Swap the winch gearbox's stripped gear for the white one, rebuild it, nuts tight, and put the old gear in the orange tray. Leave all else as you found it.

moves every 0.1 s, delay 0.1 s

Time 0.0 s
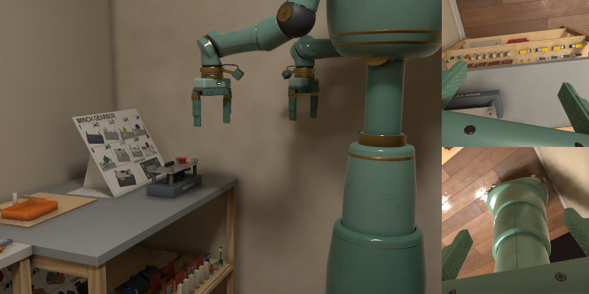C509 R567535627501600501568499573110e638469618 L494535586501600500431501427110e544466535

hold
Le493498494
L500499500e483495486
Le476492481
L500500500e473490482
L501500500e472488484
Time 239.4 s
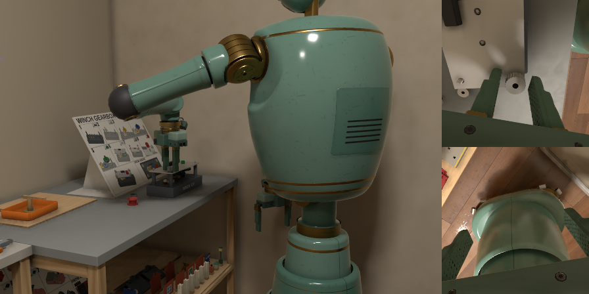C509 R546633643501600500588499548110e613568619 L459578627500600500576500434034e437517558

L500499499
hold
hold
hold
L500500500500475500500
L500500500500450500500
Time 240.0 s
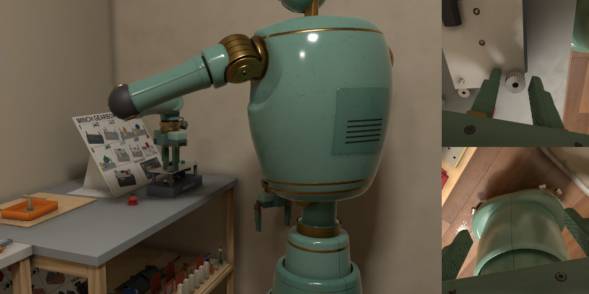C509 R546633643501600500588499548110e613568619 L458577627500600500578500438034e437517558

L500500500500442500500
L501499500500441500500
L501499500500440500500
L501499500500441500500
L500500500500441501500
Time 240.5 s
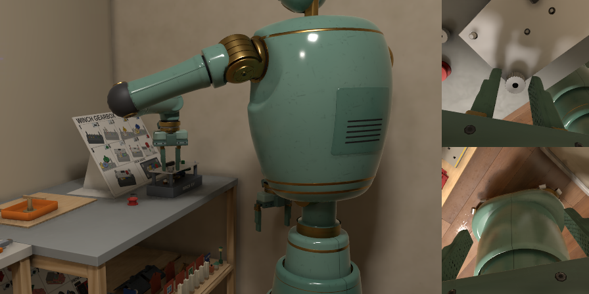C509 R546633643501600500588499548110e613568619 L459577627500600500591500542034e437515558

L500500500500441500500
L500499500500441500500
L500499500500440500500
L501500499500440500500
L500500499500441500500
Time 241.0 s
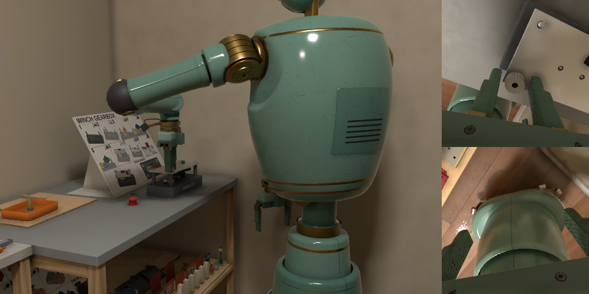C509 R546633643501600500588499548110e613568619 L458577627500600500502500600034e436514558

L500499500500441500500
L500499500500441500500
L500500500500441500500
L500500500500440500500
L500499500500440500500
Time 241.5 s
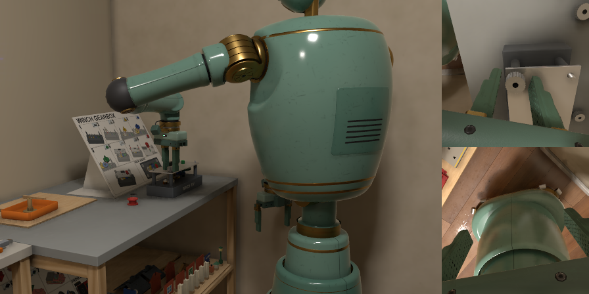C509 R546633643501600500588499548110e613568619 L458577627500600500411499545034e436512559

L500499499500441499500
L501500500500441499500
L501500500500441500500
L500499500500441500500
L500499500500445500466
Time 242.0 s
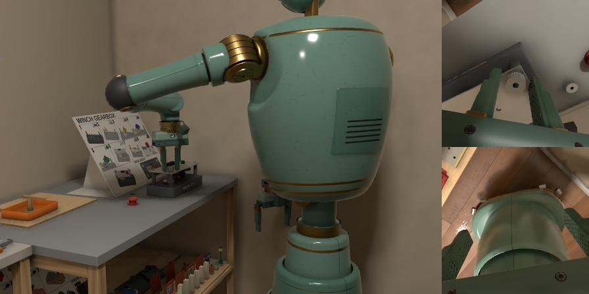C509 R546633643501600500588499548110e613568619 L459577627500600500414500449034e435511559

L500500500500465500500
hold
hold
L501500500500504500500
L501500500500525500500
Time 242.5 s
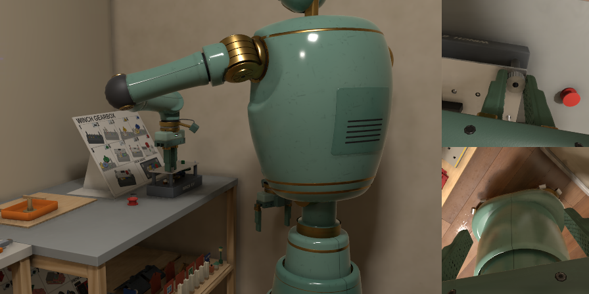C509 R546633643501600500588499548110e613568619 L458577627500600500452500412021e435511559

L501500500500547500500
L501500500500557500500
L501500499500559500500
L500500499500560500500
L500500499500560500500
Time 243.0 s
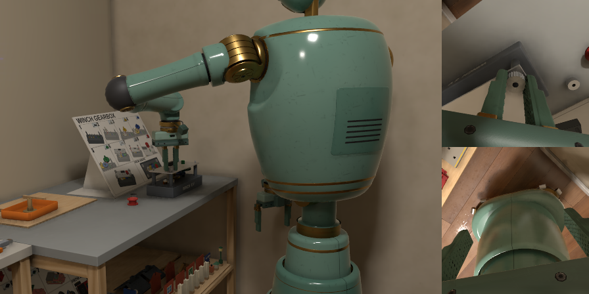C509 R546633643501600500588499548110e613568619 L458577627500600500403500474021e435512559

L500500500500559500500
L500500500500559500500
L500500500500559500500
L500500500500559500500
L500500500500560500500
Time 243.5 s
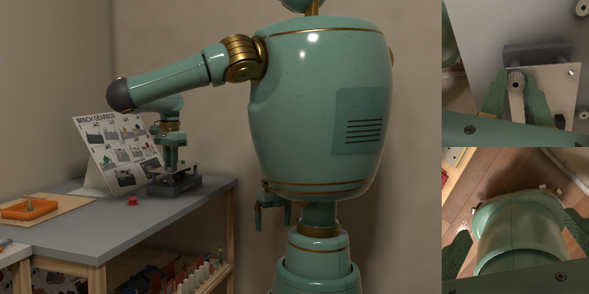C509 R546633643501600500588499548110e613568619 L459577627500600500435500576021e436513558

L500500500500560501500
L500500500500559501500
L500500500500559500500
L500500500500560500500
L500500500500560500500
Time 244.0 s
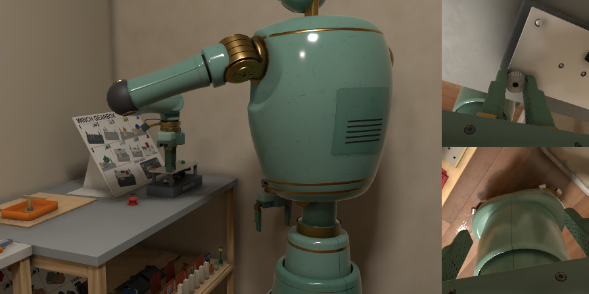C509 R546633643501600500588499548110e613568619 L459577627500600500540500592021e436515558

L500500500500559500500
L500500500500559500500
L500500500500559500500
L500500500500559500500
L500500500500560500500
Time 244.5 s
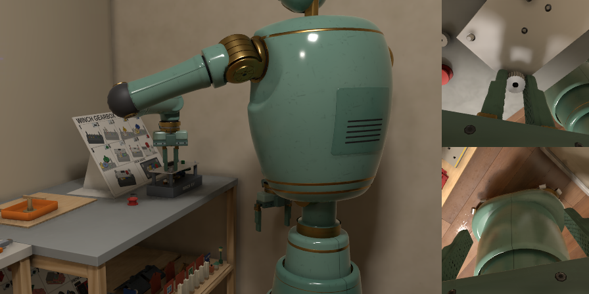C509 R546633643501600500588499548110e613568619 L458577627500600500600500493021e437516558

L500500500500556500514
L500500500500534500500
L500500500500512500500
hold
hold
